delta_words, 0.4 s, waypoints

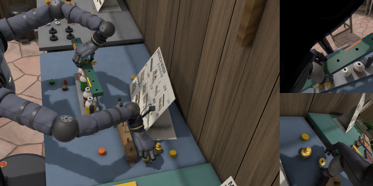R 88 1089 876, 0 100 0, 61 0 -79, 53, tips 15 13 125, 24 81 126, 6 81 125, -10 40 66, -21 39 59. L -226 877 1267, -7 98 16, 94 1 35, 42, tips 15 -15 124, 20 -72 126, 4 -72 125, -12 -72 122, -27 -72 109. Base. Camera 1129, 3 64 77, 100 -5 0

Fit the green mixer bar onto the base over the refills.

R right 0 open 1t500499500i500500500m500500500r500500499l500500499 L right 2 down 32 away 8 cw 5 close 15t501467491i500520495m500510496r500503499l500501500 B500500500
